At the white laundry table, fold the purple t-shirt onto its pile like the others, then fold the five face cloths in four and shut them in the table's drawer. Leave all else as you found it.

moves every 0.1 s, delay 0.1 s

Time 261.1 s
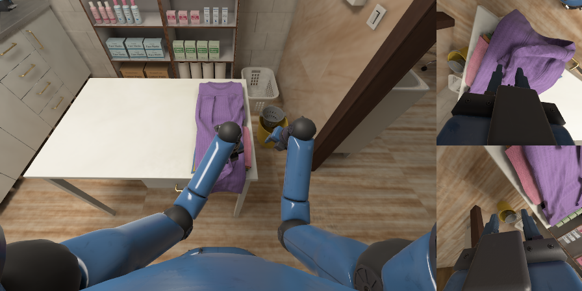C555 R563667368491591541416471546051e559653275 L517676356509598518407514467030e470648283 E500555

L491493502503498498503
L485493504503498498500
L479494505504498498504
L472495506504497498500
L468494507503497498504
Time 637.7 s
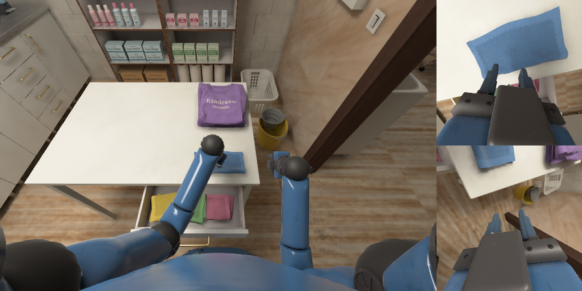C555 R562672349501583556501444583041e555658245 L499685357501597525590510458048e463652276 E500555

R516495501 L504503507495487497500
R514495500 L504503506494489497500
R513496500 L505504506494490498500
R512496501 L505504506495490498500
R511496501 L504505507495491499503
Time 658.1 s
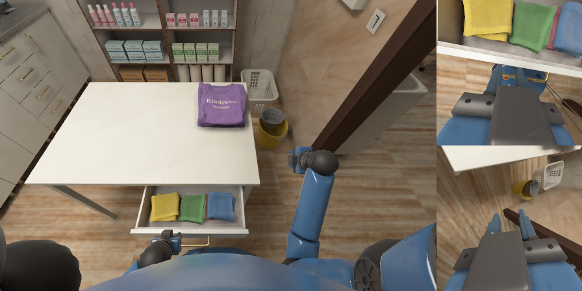C555 R578667350501583556501444583041e557658250 L458709284501591541600500499032e410634200 E500555

L500520497
L500517498501500500500
L500512500501500500500
L500508503501500500500
L500505505501500500500
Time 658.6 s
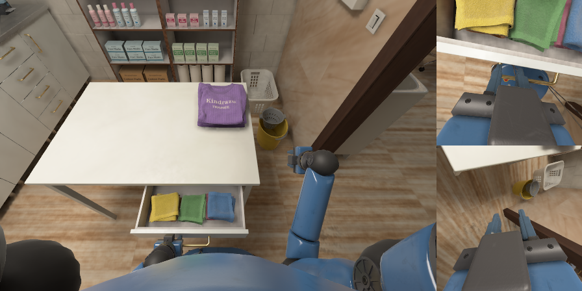C555 R578667350501583556501444583041e557658250 L458717284501590543600500499032e408635203 E500555

L501503507502500500500
L501503511502500500500
L500503515502500500500
L500502520503500500500
L501502524505500500500
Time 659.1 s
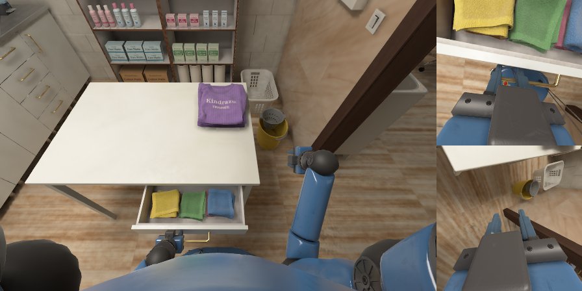C555 R578667350501583556501444583041e557658251 L458718291501589546600499499032e417638200 E500555

L501501527505500500500
L501500528505500500500
L501500529506500501500
L501500529506500500500
L501500528505500500500
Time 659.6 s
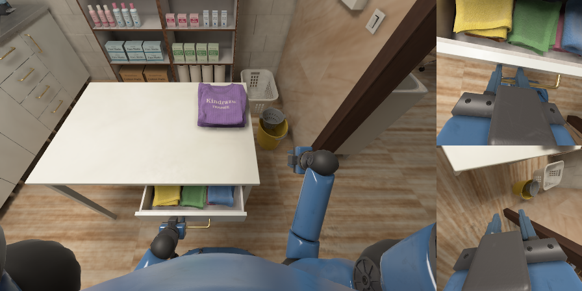C555 R578667350501583556501444583041e557658251 L459719306501583555600500498032e429644203 E500555

L501500527504500500500
L501500525504500500500
L501500524504500500500
L502500524504500500500
L502500524504500500500
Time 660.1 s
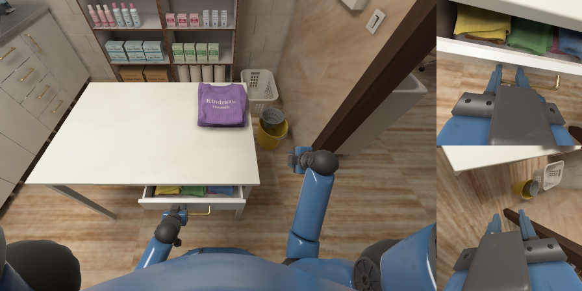C555 R578667350501583556501444583041e557658251 L460719319501579561600500498031e436649211 E500555

L501501524504500500500
L501501524503500500500
L501500521503500500500
L501500519
L501500517502500500500
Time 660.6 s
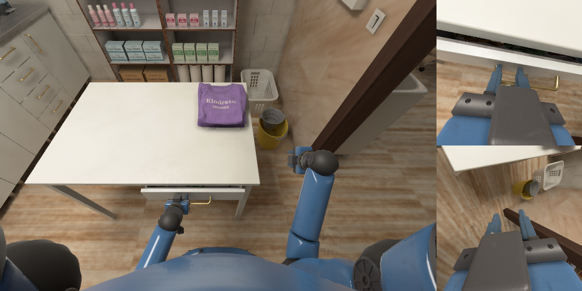C555 R578667350501583556501444583041e557658251 L460720331501575566600500498032e440653218 E500555

L501500514
L500500511
L500500510
L500501507
L500500506
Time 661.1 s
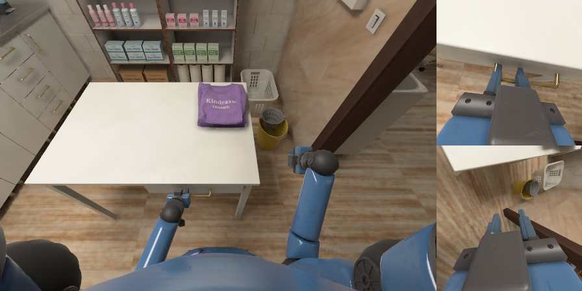C555 R578667350501583556501444583041e557658250 L461720337501574567600500498032e442654223 E500555

L500499504
L500500503
hold
hold
hold
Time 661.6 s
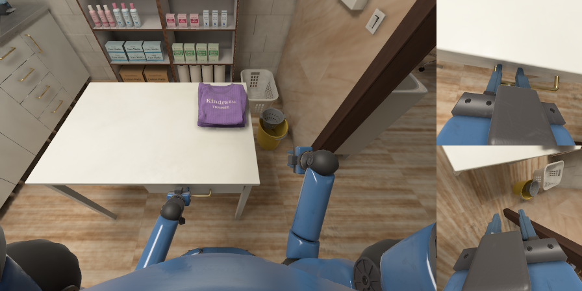C555 R578667350501583556501444583041e557658251 L461720339501575567600500498032e442655225 E500555

L500500502
L500500504
L500500506
L500500508
L500500509
L500500510
hold
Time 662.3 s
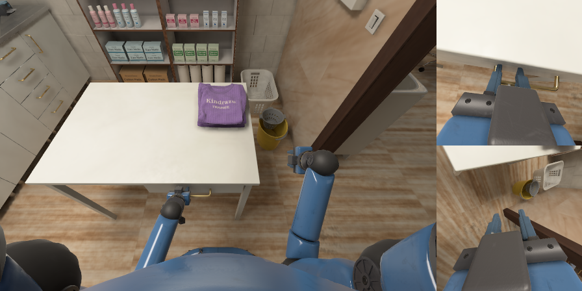C555 R578667350501583556501444583041e556658251 L460720340501575566600500498032e442655226 E500555

hold
R499501500499500500503 L499498502
R499500497499500500508 L499495493501500500503
R498499492 L499491480499500500500
R498499487500500500516 L498488470498500500511
R496499481 L496482467498500500500
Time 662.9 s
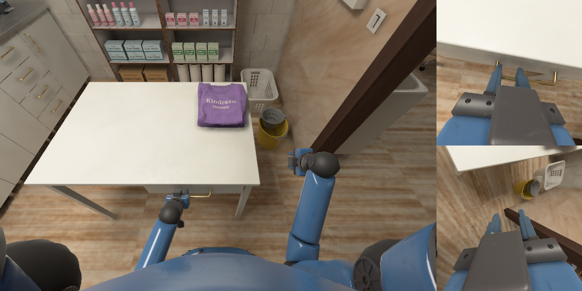C555 R577667345501583556501444583057e556658247 L460715329501576565600500498043e440652217 E500555

R494498477500500500514 L494477468497500500515
R493499473 L491473470495500500500
R492500471499500500509 L488469471494500500514
R492500473 L488468475494500500500
R493500476499500500508 L489469480495500500510
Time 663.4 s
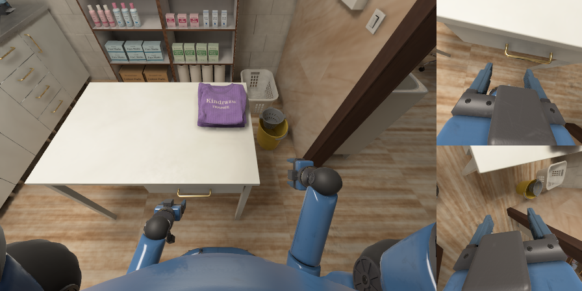C555 R573666332501584555501445584076e551657233 L455701315501581558600499498070e439645203 E500555

R494500480 L491470486495500500500
R495500485499499500507 L492471490495500500509
R496500489 L493473493496500500500
R497500490499500500503 L493475495497500501504
R497500492 L495479497497500501500
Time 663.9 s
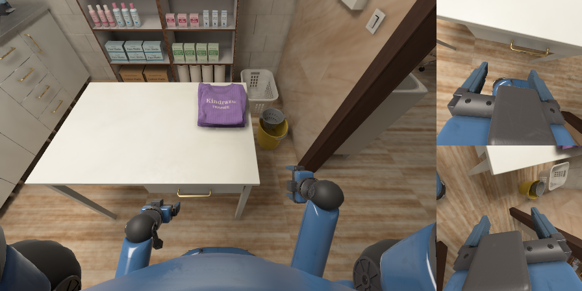C555 R570666323501584554501446584094e548655225 L450685309501586552600500498094e445644200 E500555

R498500495499500500500 L497486497498500500500
R499500498 L498493498
hold
hold
hold
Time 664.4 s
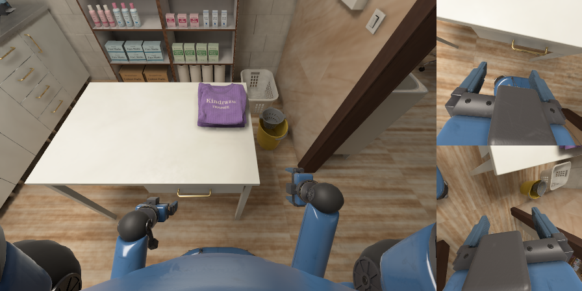C555 R570666322501585553501447585094e548655224 L449681308501587550600500498094e446644200 E500555

hold
hold
hold
hold
hold
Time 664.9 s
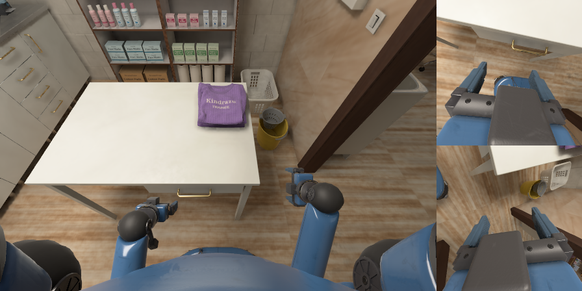C555 R570666322501585553501447585094e548655224 L449681309501587550600500498094e446645201 E500555

done
